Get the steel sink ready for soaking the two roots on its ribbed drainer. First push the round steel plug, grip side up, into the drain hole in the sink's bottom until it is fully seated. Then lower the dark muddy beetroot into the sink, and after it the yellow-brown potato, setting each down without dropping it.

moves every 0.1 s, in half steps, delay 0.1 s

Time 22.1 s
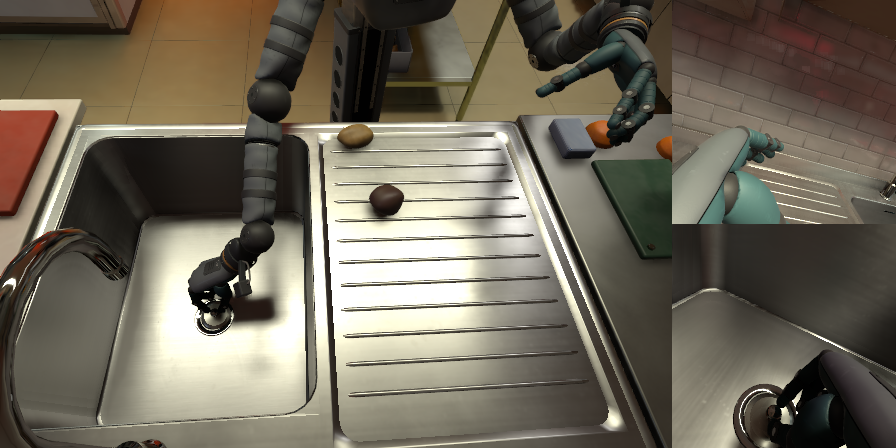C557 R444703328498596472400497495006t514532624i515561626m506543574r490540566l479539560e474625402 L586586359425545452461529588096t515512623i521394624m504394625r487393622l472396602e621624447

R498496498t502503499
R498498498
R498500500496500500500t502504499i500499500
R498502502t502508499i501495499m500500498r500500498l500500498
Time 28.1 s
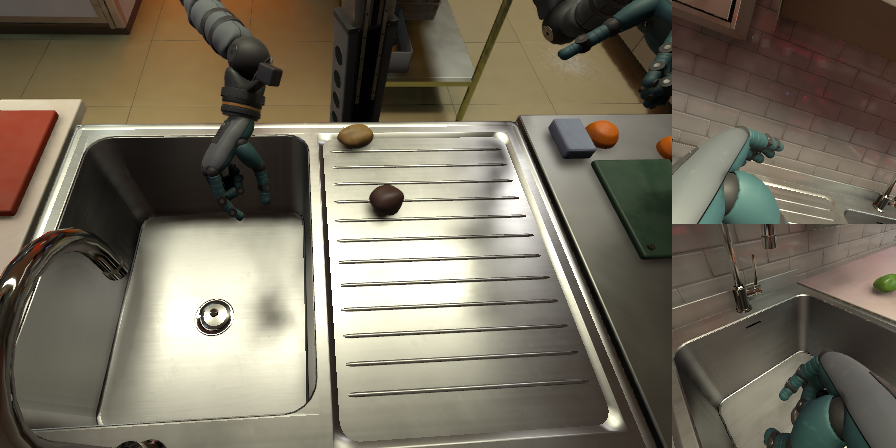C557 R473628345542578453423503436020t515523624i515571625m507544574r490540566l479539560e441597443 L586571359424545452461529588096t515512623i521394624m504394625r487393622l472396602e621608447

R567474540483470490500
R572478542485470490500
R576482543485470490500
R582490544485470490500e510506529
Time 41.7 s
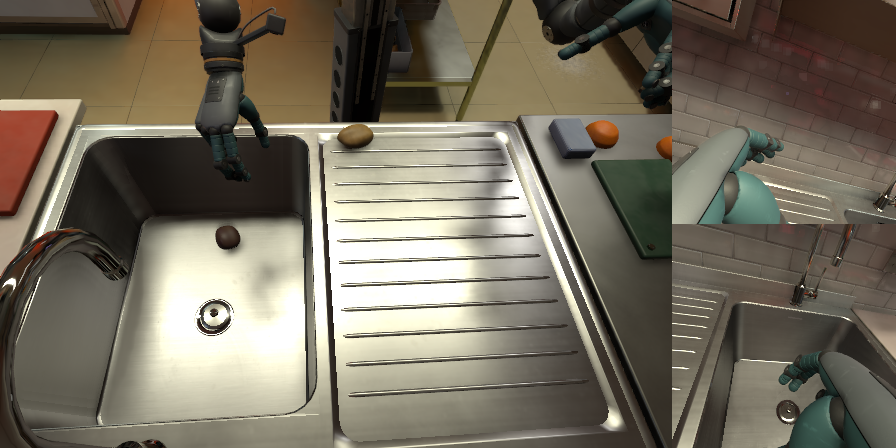C557 R471625367537591481468493406070t515504624i523589625m506589625r490541566l478539560e444598462 L586571359425545452461529588096t515512623i521394624m504394625r487393622l472396602e621608447

R529494525493474473500e515504524
R529496527495476472500e516510518
R529494527495474474500e523524509
R532496528497474474500e521522504
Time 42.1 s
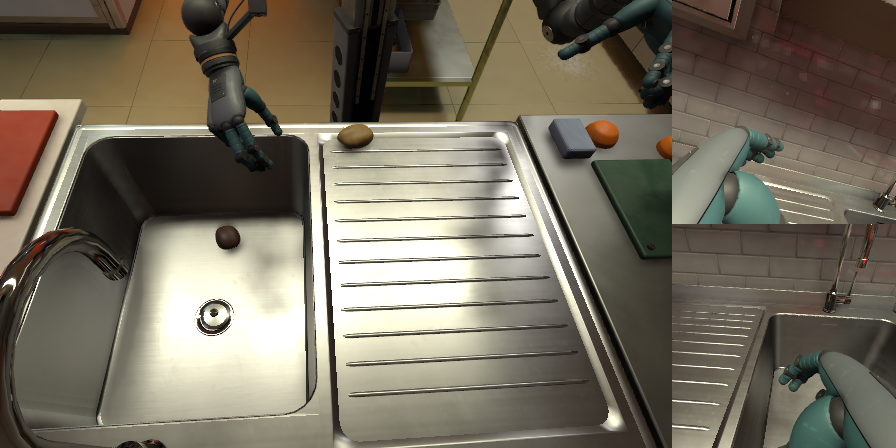C557 R478623372557581486485493401070t515504624i523589625m506589625r490541566l478539560e449600468 L586571359425545452461529588096t515512623i521394624m504394625r487393622l472396602e621608447

R534498530499474474500
R538500532499472474500
R543500537499470478500
R550502544500468484500
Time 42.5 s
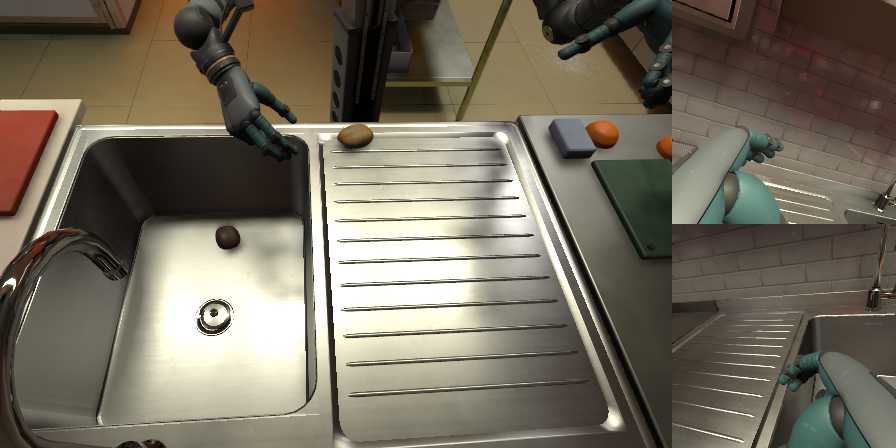C557 R486623379574568498504493400070t515504624i523589625m506589625r490541566l478539560e453604469 L586571359425545452461529588096t515512623i521394624m504394625r487393622l472396602e621608447

R559506551501466492500
R565510555502466498500
R554516546500478500500
R536518530500492500500
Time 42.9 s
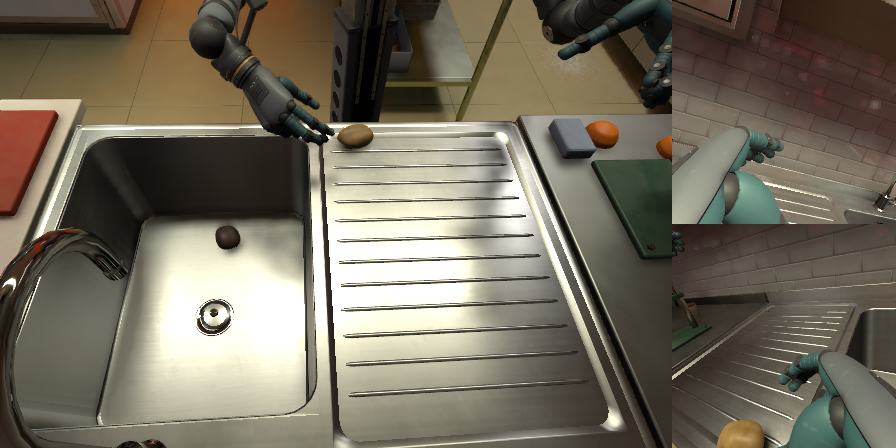C557 R499624390575563517528493404070t515504624i523589625m506589625r490541566l478539560e454605470 L586571359425545452461529588096t515512623i521394624m504394625r487393622l472396602e621608447

R518512516
R507504505
hold
hold
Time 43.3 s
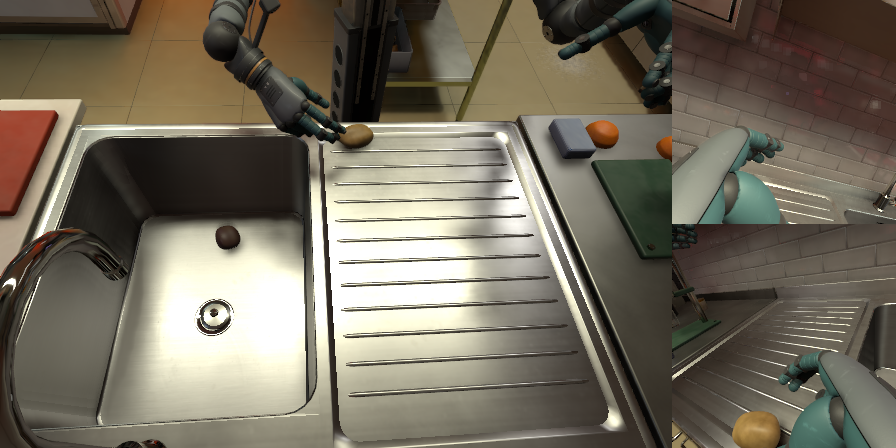C557 R503627393575563518529493405070t515504624i523589625m506589625r490541566l478539560e456605472 L586571359425545452461529588096t515512623i521394624m504394625r487393622l472396602e621608447

hold
hold
hold
R500500502
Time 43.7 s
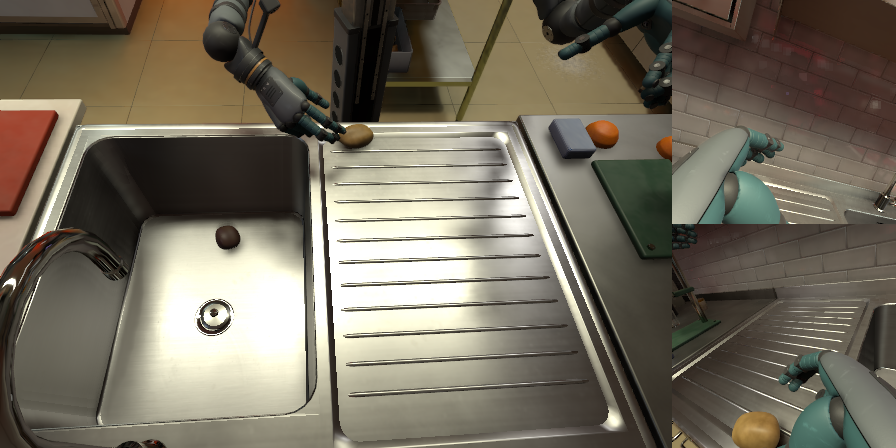C557 R503627393575563518529493405070t515504624i523589625m506589625r490541566l478539560e456605472 L586571359425545452461529588096t515512623i521394624m504394625r487393622l472396602e621608447

hold
hold
R513512506500498502500t500501500
R529526511502498502500
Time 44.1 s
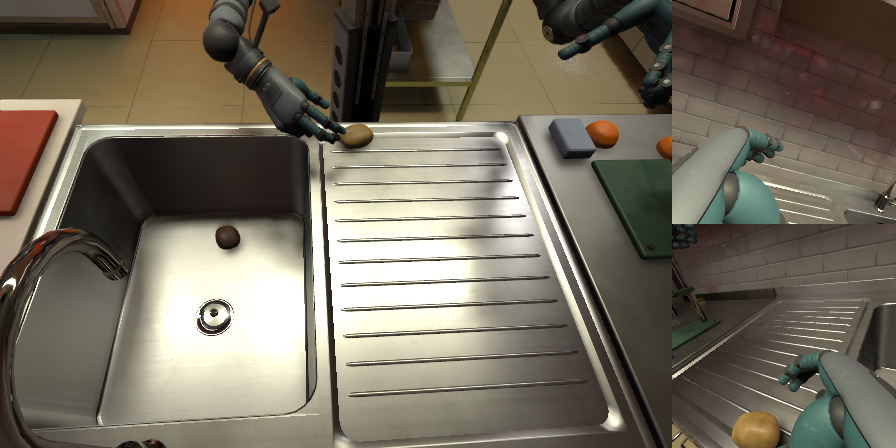C557 R503627393575564518529493405070t515504624i523589625m506589625r490541566l478539560e456605472 L586571359425545452461529588096t515512623i521394624m504394625r487393622l472396602e621608447

R542536513504496502500
R548542514504496502500
R544540515502496502500
R536534512t500503500i500497500m500497500
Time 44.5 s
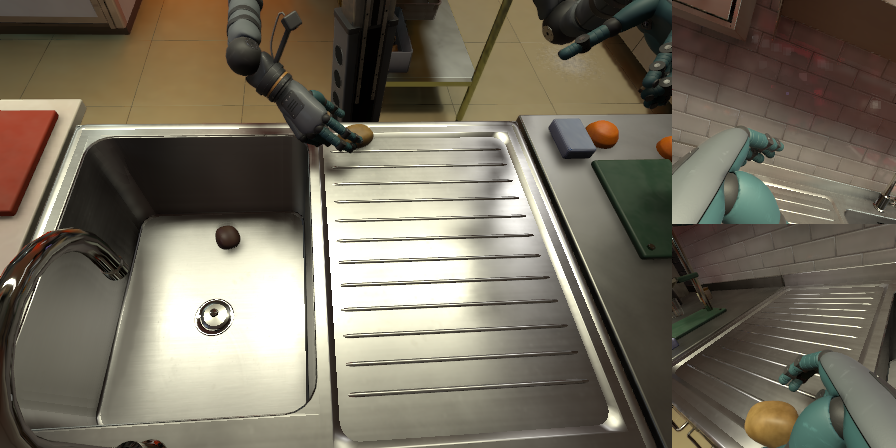C557 R512636396574564523532496405069t515505624i523589625m506589625r490541566l478539560e459608472 L586571359425545452461529588096t515512623i521394624m504394625r487393622l472396602e621608447

R525526509i500498500m500499500
R517518508t500509500i500495500m500496500r500500499l501500499
Rt500501500i500499500m500499500r500499500l501500500
R502502504t500507500i500495500m500495500r500500499l500500499
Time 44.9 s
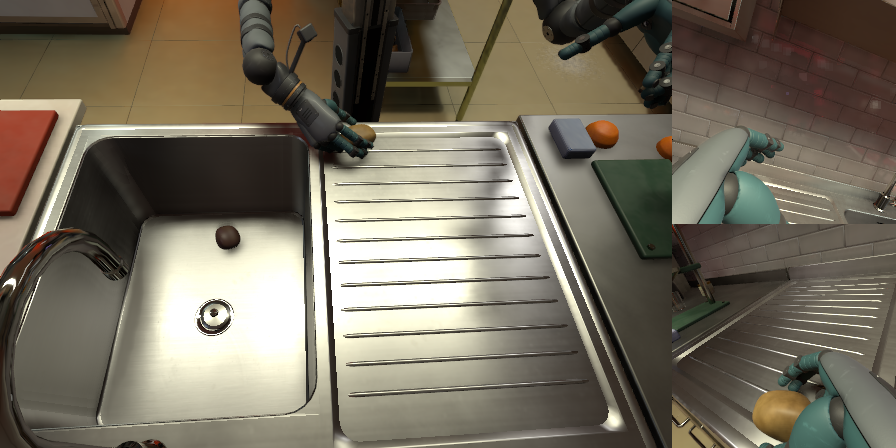C557 R517641397573564523533496406061t515510624i523585625m506586625r490541565l479539559e463610473 L586571359425545452461529588096t515512623i521394624m504394625r487393622l472396602e621608447

Rt500499500i500499500m500498500r500500501l500500501
hold
Rt500501500i500497500m500498500
Rt500504500i500495500m500495500
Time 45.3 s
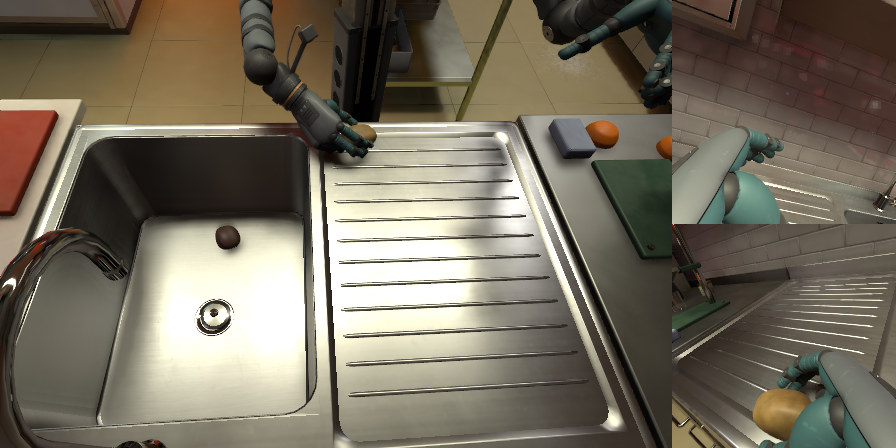C557 R517641397573564523533496406058t515511624i523583625m506584625r490540566l479539560e463610474 L586571359425545452461529588096t515512623i521394624m504394625r487393622l472396602e621608447

Ri500495500
Rt500504500i500495500m500499500
Rt500504500i500495500m500501500
Rt500504500i500501500
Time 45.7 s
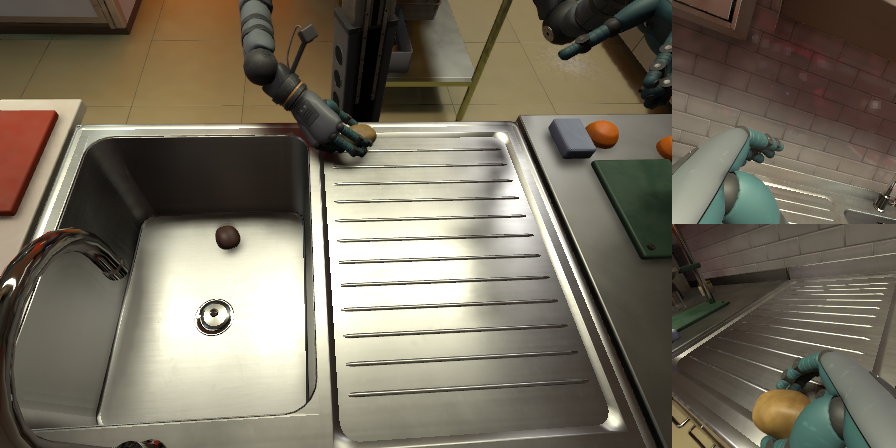C557 R517641397573564523533496406049t515515624i524578625m506581625r490540566l479539560e463610474 L586571359425545452461529588096t515512623i521394624m504394625r487393622l472396602e621608447

Rt500504500i500501500
Rt500504500
Ri500497500m500497500l500500499
Rt500510498i499492499m500493499r500500497l500500498
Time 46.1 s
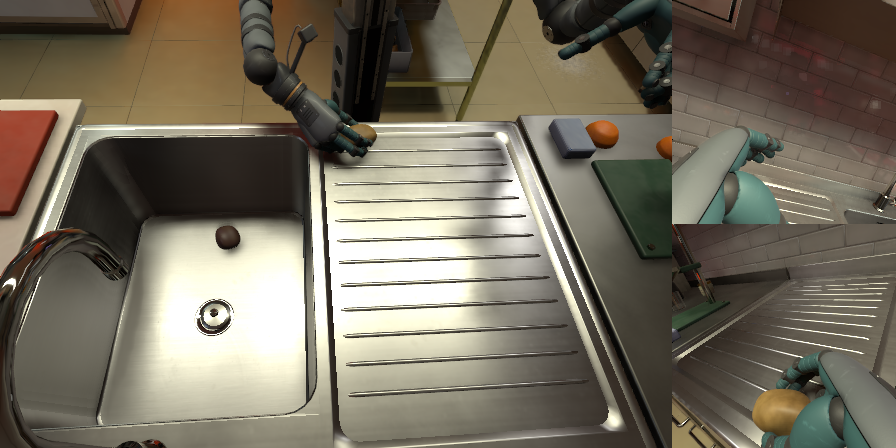C557 R517641397573564523533496406047t516519625i524580625m506582625r490540566l479539560e463610474 L586571359425545452461529588096t515512623i521394624m504394625r487393622l472396602e621608447

Rt501517496i499488498m500490498l501500497
Rt501518496m500490498r500500497
Rt501519496i499488499m500489498r500500497l501501497
Rr500500497
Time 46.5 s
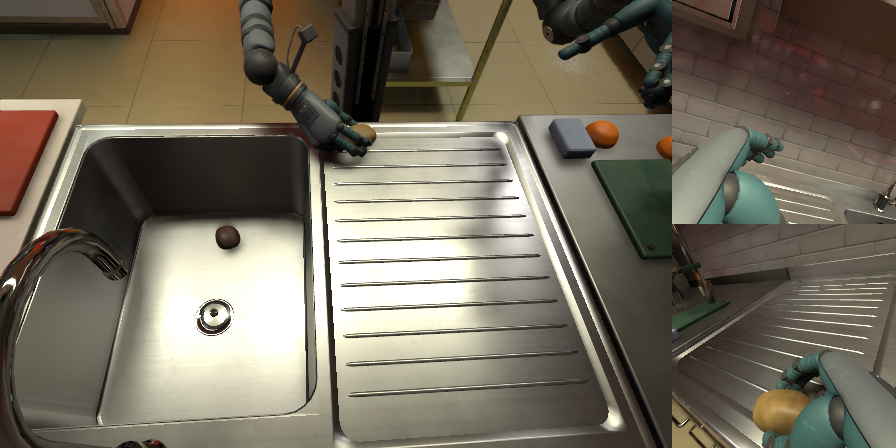C557 R517641397573564523533496406044t515520624i524577625m507580625r490540563l479539557e463610474 L586571359425545452461529588096t515512623i521394624m504394625r487393622l472396602e621608447

Rr500500497l500500498
Rt502520496i499489498r500500497l500500498
hold
R500496500r500501497l500501498
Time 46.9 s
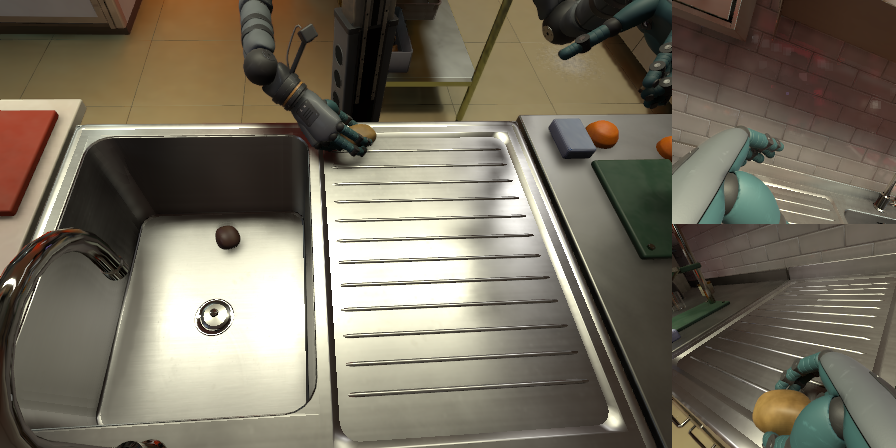C557 R517641397573564523533496406044t515520624i524577626m507580625r490540559l479540554e463610474 L586571359425545452461529588096t515512623i521394624m504394625r487393622l472396602e621608447

R500480496500504500500
R495458489500510500500
R475440477500518500500t502520495r500501499l500501498
R455432463500524500500
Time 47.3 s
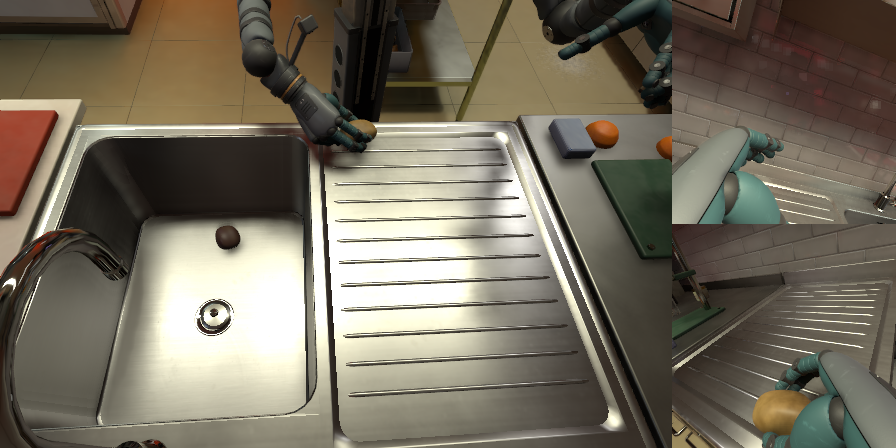C557 R516635395574564519528496404044t515519624i524577625m507579625r490541557l478541552e462609474 L586571359424545452461529588096t515512623i521394624m504394625r487393622l472396602e621608447

R438442455500528500500
R426456451498530502500r499501499
R426470451499532510500
R434480454498530518500
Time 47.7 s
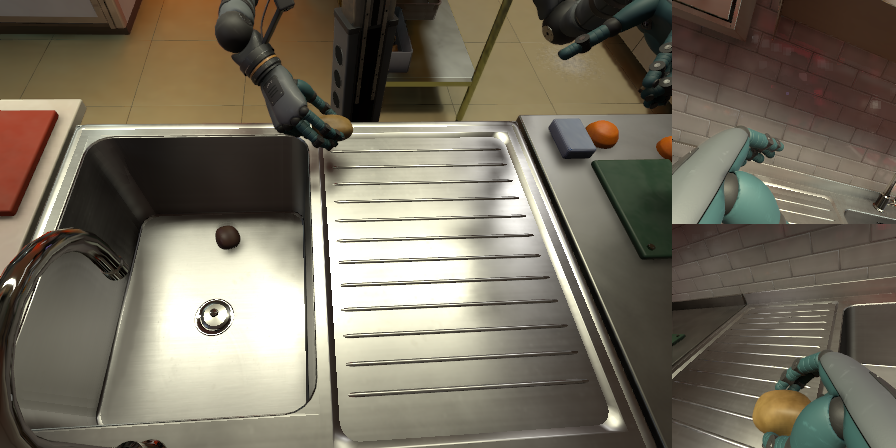C557 R502623384575566503506496400044t515519624i524577625m507579625r490542556l478542551e458607472 L586571359425545452461529588096t515512623i521394624m504394625r487393622l472396602e621608447

R440486457499528522500
R445490458501528524500
R449492460503528526500
R451494462505526526500
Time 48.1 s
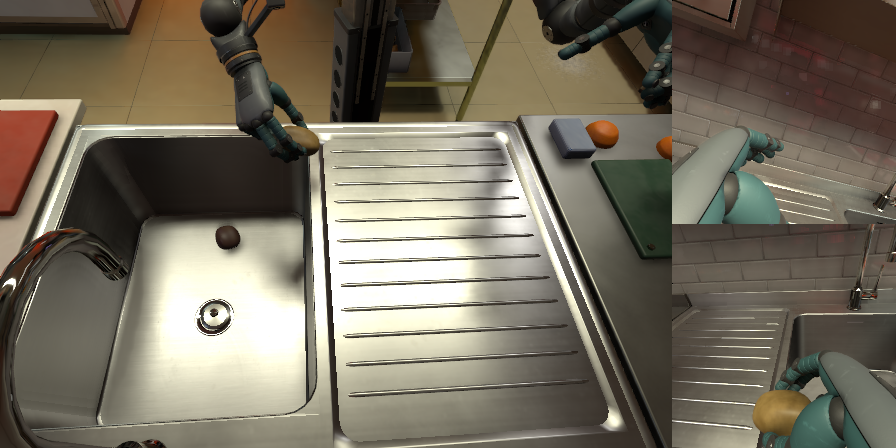C557 R488621373562578488485496401044t515519624i524577625m507579625r490543556l478542551e453605467 L586571359425545452461529588096t515512623i521394624m504394625r487393622l472396602e621608447

R453496461505526526500
R455500459507526525500
R459502459509526525500
R459506459509528525500
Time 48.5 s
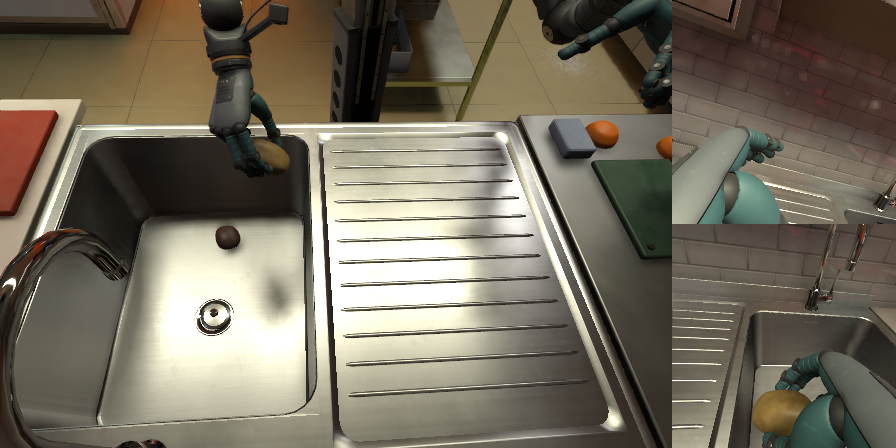C557 R477622363543589482467497406044t515519624i524577625m507579625r490543556l478542551e448604458 L586571359425545452461529588096t515512623i521394624m504394625r487393622l472396602e621608447

R459508459509528523500
R459512459511528523500
R459516459513528523500t503520495
R459522459513528521500
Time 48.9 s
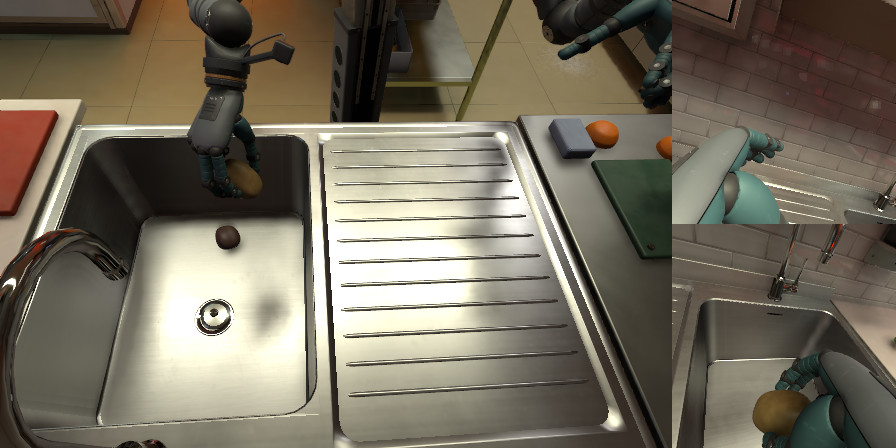C557 R467625353522596483448497415044t515519624i524577625m507579625r490543556l478542551e444602444 L586571359425545452461529588096t515512623i521394624m504394625r487393622l472396602e621608447

R461530460512528519500
R461536460512528517500
R461548464510532513500
R462560468507534509500
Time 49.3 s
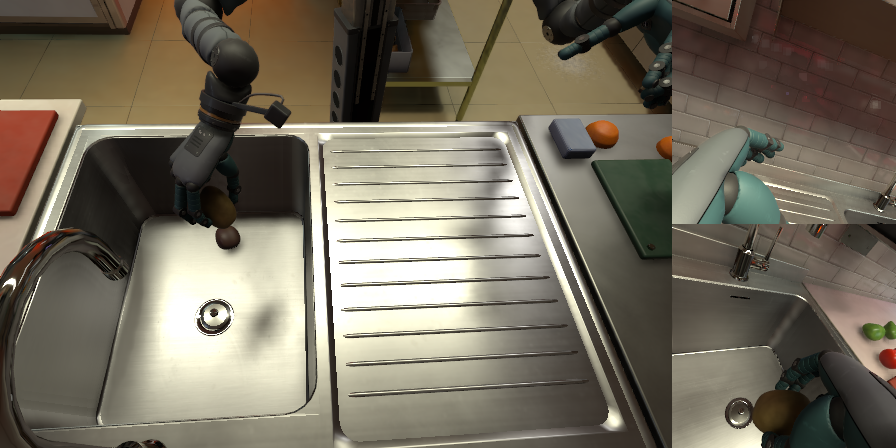C557 R457633344506599490431497428044t516519624i524577625m507579625r490543556l478542551e443599429 L586571359425545452461529588096t515512623i521394624m504394625r487393622l472396602e621608447

R467574476505534505500
R472586485502536502500
R479594496500536500500
R486598504498536500500
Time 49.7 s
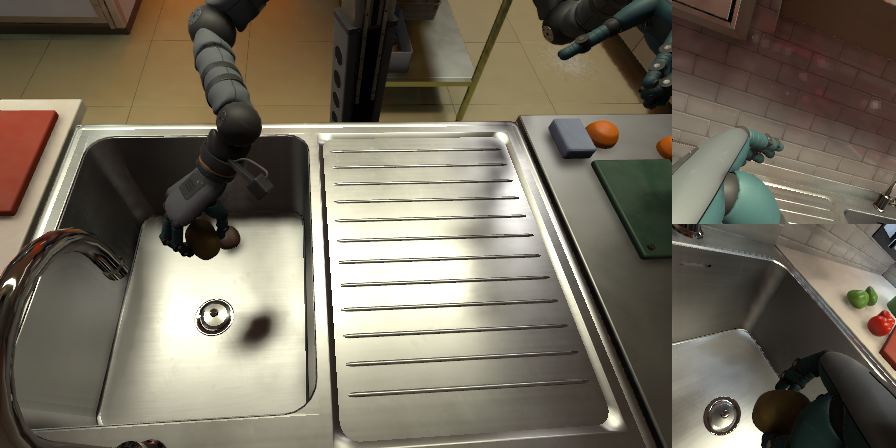C557 R449651338500600492414496449044t516519624i524577625m507579625r490543556l478542551e450603421 L586571359425545452461529588096t515512623i521394624m504394625r487393622l472396602e621608447

R489602511498536500500
R494604517498536500500e552532482
R497604523498532498500
R499602526500530500500
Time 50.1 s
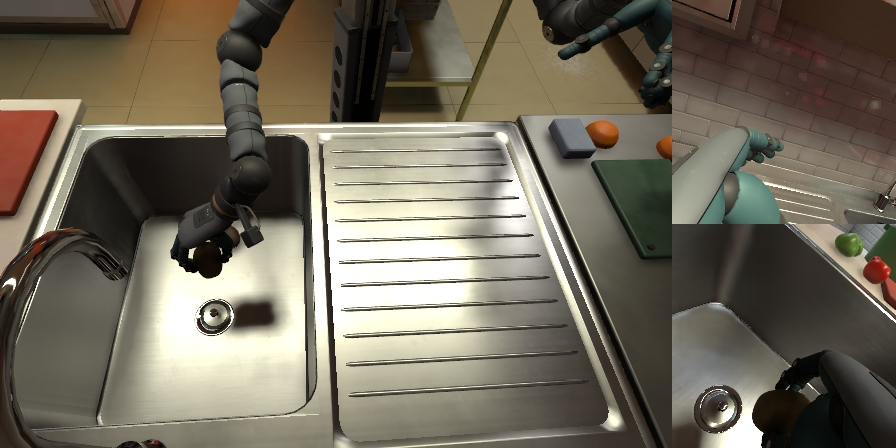C557 R446674340498600492403496475044t516519624i524577625m507579625r490543556l478542551e461611418 L586571359425545452461529588096t515512623i521394624m504394625r487393622l472396602e621608447

R502596530500528500500
R502584530500522500500
R501560524500514500500
R502538516500508500500
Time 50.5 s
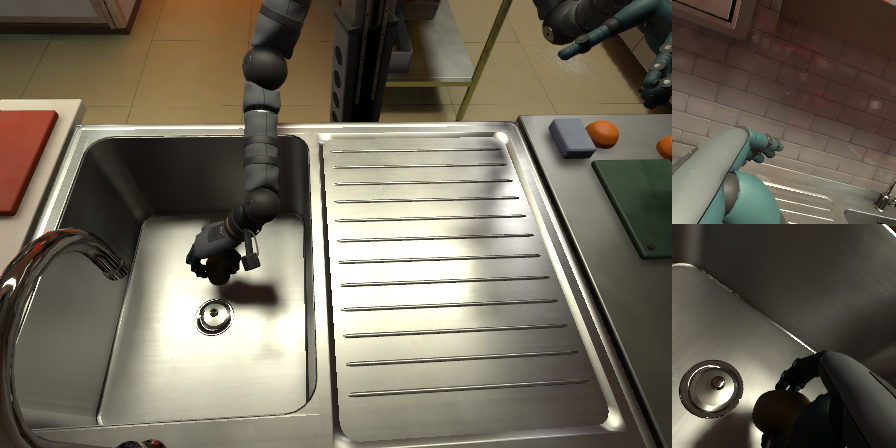C557 R446694346497600493400496493044t516519624i524577625m507579625r490543556l478542551e472616413 L586571359425545452461529588096t515512623i521394624m504394625r487393622l472396602e621608447

R501526512
R501518510t501520496m499491498
R501514510
R501512508
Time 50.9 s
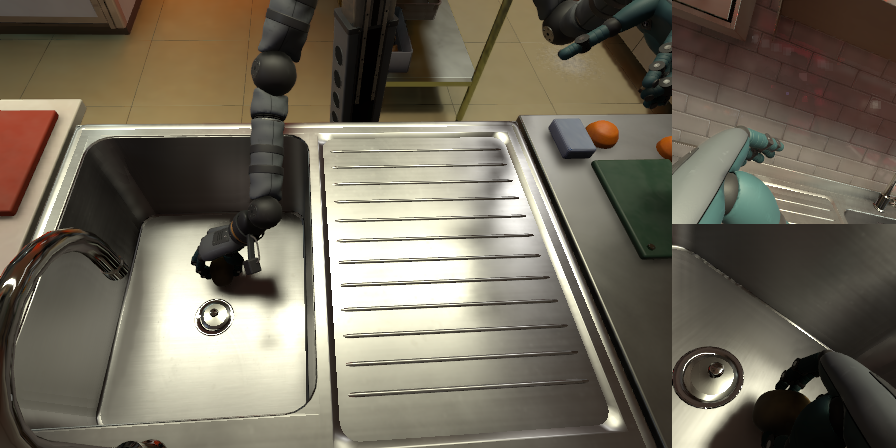C557 R446700348497600493400496495044t516519624i524577625m506579625r490543556l478542551e476616410 L586571359425545452461529588096t515512623i521394624m504394625r487393622l472396602e621608447

R501506506
hold
hold
hold
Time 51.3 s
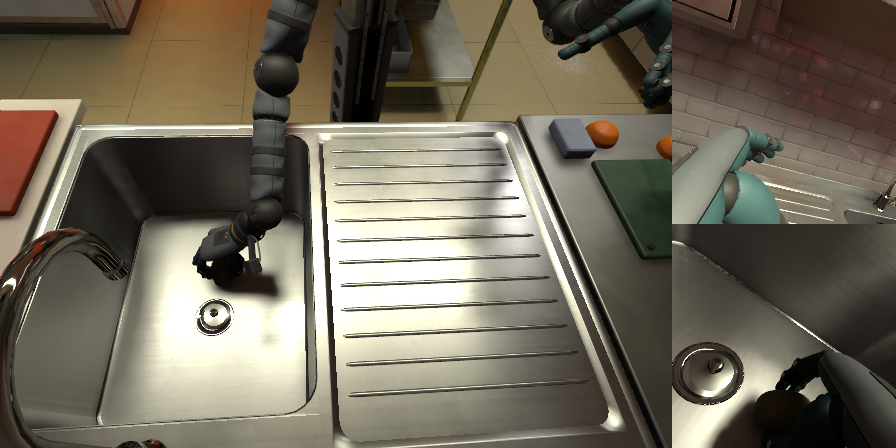C557 R446701349497600493400496495044t516519624i524577625m506579625r490543556l478542551e478616409 L586571359425545452461529588096t515512623i521394624m504394625r487393622l472396602e621608447

R500500502
R500504502
R502504504
R502504504
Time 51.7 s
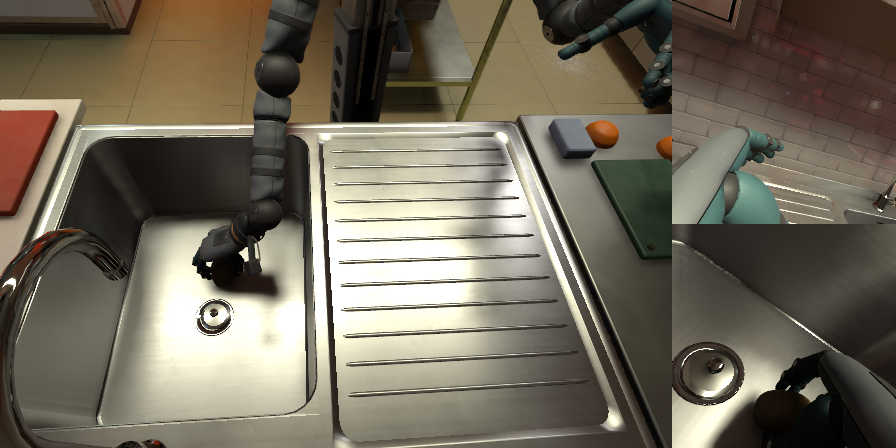C557 R446702349497600493400496495044t516519624i524576625m506579625r490543556l478542551e478615408 L586571359425545452461529588096t515512623i521394624m504394625r487393622l472396602e621608447

hold
Rt500520496
hold
hold
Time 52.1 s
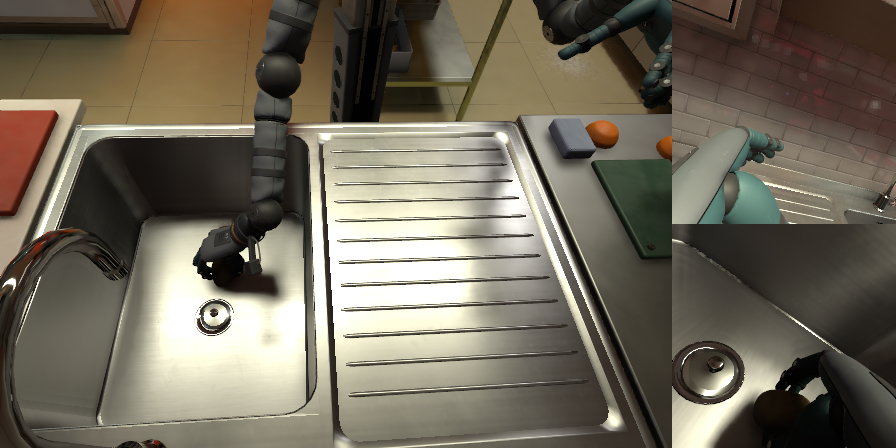C557 R446702349496600493400496495044t515519624i524576625m506579625r490543556l478542551e479615408 L586571359425545452461529588096t515512623i521394624m504394625r487393622l472396602e621608447

R502498502500500500500t501510498i499495499m500495499
Rt501500500i500500501m500499500
Rt501499500i500501500m500501500
R500496504t500499500i500502500m500502500
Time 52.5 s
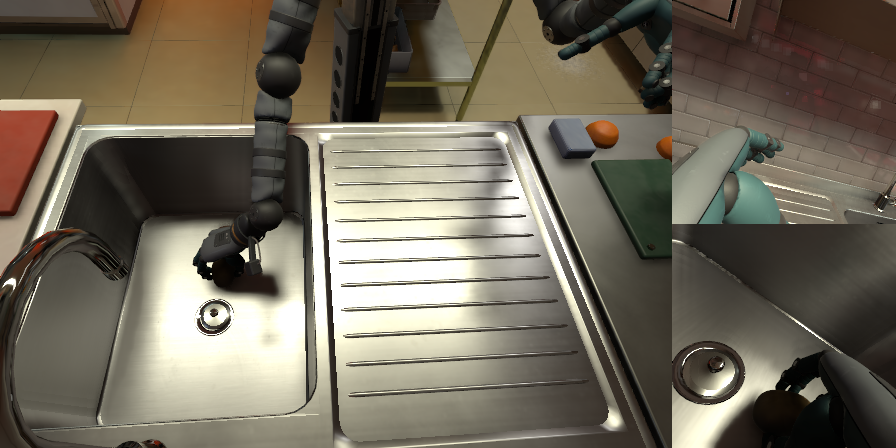C557 R446703349496600493400496496046t516518624i524577626m506580626r490543556l478542551e479615408 L586571359425545452461529588096t515512623i521394624m504394625r487393622l472396602e621608447

Rt500499500m500502500
R500494504t500497500i500503500m500503500
Rt500490500i500508500m500508500r500500503l500499504
R500492502t500488500i500510500m500510500r500499504l500499503
